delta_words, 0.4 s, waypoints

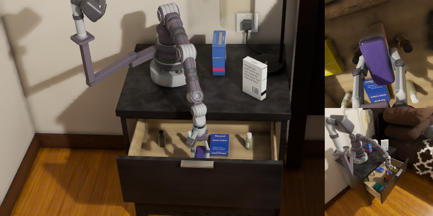R 31 1277 1367, -1 100 -7, -99 0 13, 34. Camera 1397, -5 61 79, 100 8 0

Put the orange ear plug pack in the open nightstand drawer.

R cw 1 open 27
